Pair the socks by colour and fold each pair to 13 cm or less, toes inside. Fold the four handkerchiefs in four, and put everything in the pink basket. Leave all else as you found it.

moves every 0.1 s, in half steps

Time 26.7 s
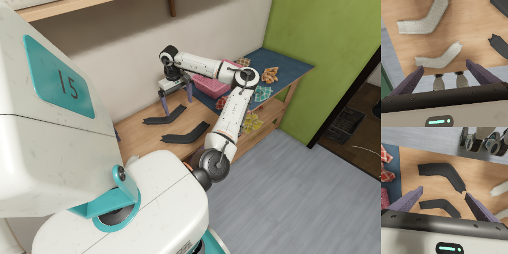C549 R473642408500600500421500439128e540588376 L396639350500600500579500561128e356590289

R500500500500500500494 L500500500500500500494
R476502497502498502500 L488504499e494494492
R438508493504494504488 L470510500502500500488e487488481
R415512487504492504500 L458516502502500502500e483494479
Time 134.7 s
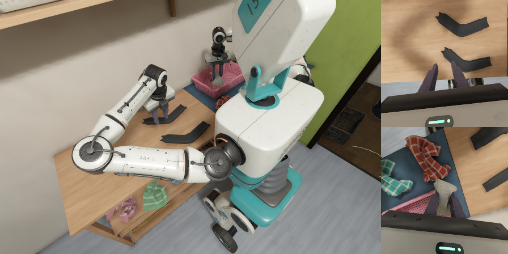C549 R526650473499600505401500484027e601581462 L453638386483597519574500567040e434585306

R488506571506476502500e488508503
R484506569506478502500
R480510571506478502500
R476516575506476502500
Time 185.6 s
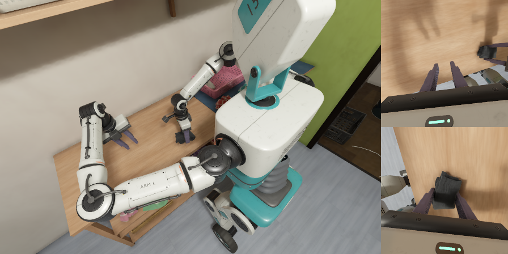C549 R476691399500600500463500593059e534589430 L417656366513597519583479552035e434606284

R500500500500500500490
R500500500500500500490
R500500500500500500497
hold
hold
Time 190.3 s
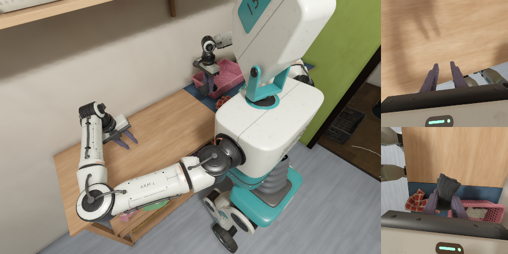C549 R514654458499600500445500584034e588575459 L417656366513597519583479551035e434606284

R543504586500492498500
R541506586502492500500e534516510
R539506586502494500500e528514508
R536506582502494500500e520516507
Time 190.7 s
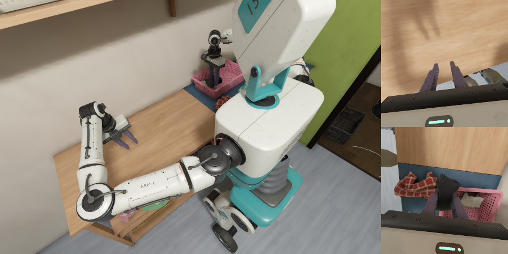C549 R523655477500600500441500581034e596579462 L417656366513597519583479552035e434606284

R532510576500492500500e514516507
R526510566500492500500
R521514555502494498500
R516526545502496498500
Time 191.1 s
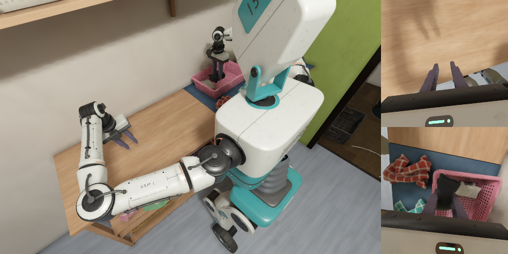C549 R529658491500600500437500577034e598583463 L417656366513597519583479552035e434606284

R510538535
R508554529
R505560522
R501540512
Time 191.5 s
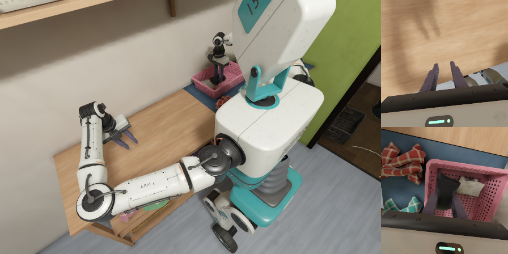C549 R531669498501600500436501577034e597589465 L417656366513597519583479552035e434606284

hold
hold
R500498500
hold
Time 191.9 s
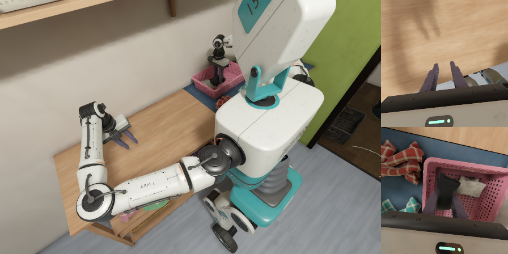C549 R531670498501600500436500577034e597589465 L417656366513597519583479552035e434606284

R500504500
R500520498
R500540496
R500546494
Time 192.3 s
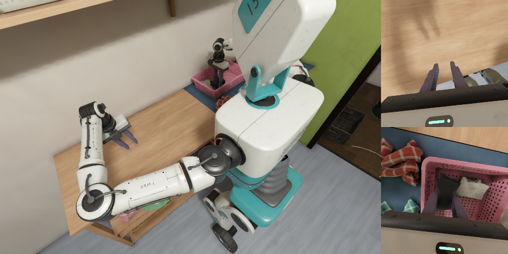C549 R531676498501600500436500577034e597591466 L417656366513597519583479552035e434606284

R500542496
R500538498
R500534500
R500530500
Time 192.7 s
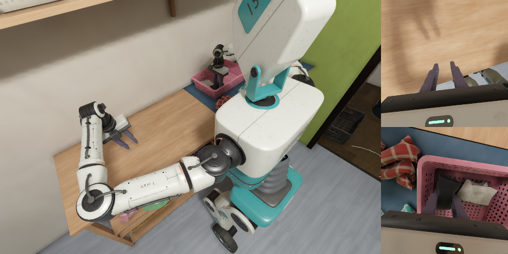C549 R531684498501600500436500577034e596595467 L417656366513597519583479552035e434606284

R500528500e494508502
R500524500e496504500
R500520500e498504500
R500512500
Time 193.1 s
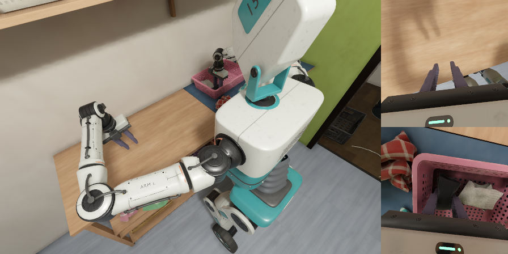C549 R531689498501600500436500577034e595596467 L417656366513597519583479552035e434606284

hold
hold
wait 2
R498500502500500502509
R496500504500500500518
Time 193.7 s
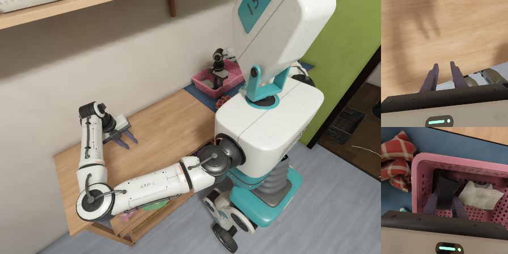C549 R531689498500600500436500577034e595597467 L417656366513597519583479552035e434606284

R496500504500500500500
R496500504500500500526
hold
hold
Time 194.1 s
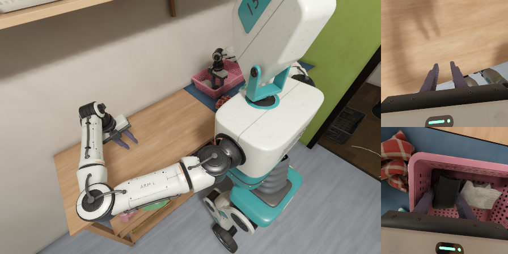C549 R531689499500600500436500577060e594597467 L417656366513597519583479552035e434606284

R500500500
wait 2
R500498500
R500490500
R498480502500500500503
R498466502
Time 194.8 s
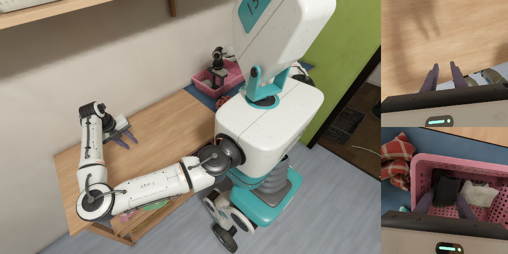C549 R530686499500600500436500577060e594596467 L417656366513597519583479552035e434606284

R498456502500500500504
R500448500
R500444500500500500503
R502442498
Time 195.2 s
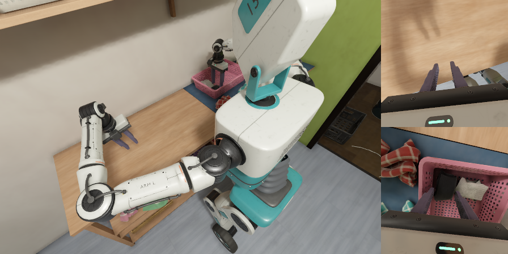C549 R530674499500600500436500577064e596592466 L417656366513597519583479552035e434606284

R502440494500500500496
R505434490
R505434488e509468490
R502458492
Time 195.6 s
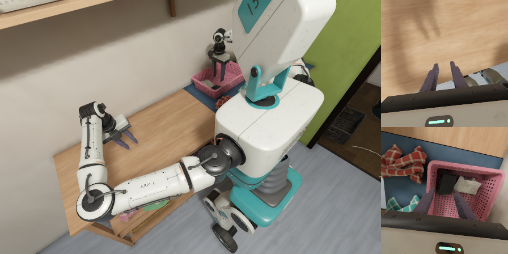C549 R531662497500600500436499577060e598586464 L417656366513597519583479552035e434606284

hold
R500502500
hold
hold
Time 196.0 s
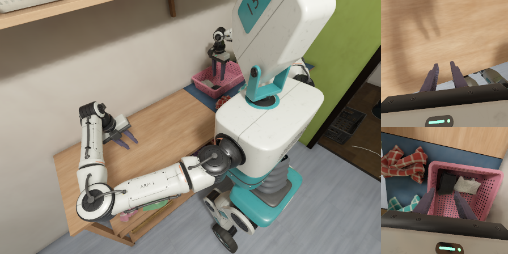C549 R531660497500600500436500577060e598585464 L417656366513597519583479552035e434606284

R504500470500500500497
R507500442
R510498432500498500500
R510500432
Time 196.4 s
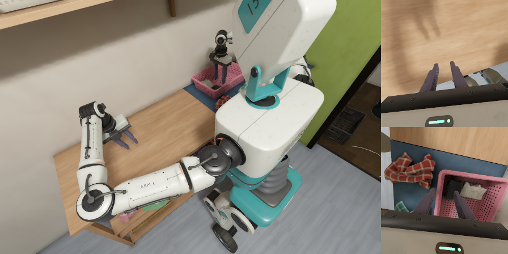C549 R533660485500600501435499576057e603584463 L417656366513597519583479552035e434606284

R510500432498500500492
R510500432498500500488
R512500433498498500500e518488493
R512502431498498500496
